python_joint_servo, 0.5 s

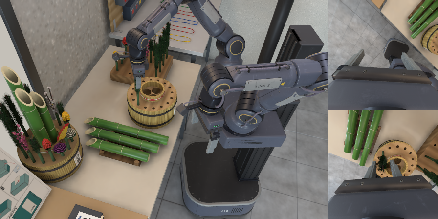R joints -14 45 24 79 -36 72 37, 506 -10 273, 3 1 -100, 17 -98 0, 40. L joints -23 -15 -31 95 -28 92 5, 296 404 432, 3 1 -100, 26 -97 0, 110. Torso joints 526. Base. Camera 465 936 1142, -6 -67 -74, -100 5 3
right.servo_j([-0.239, 0.780, 0.411, 1.379, -0.625, 1.263, 0.647])
right.gripper.move(0.040)
left.servo_j([-0.407, -0.259, -0.546, 1.658, -0.485, 1.614, 0.081])
left.gripper.move(0.110)
torso.move(0.526)
base.move(0.000, 0.000, 0.000)

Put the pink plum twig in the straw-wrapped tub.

right.servo_j([-0.243, 0.769, 0.414, 1.369, -0.618, 1.282, 0.642])
right.gripper.move(0.039)
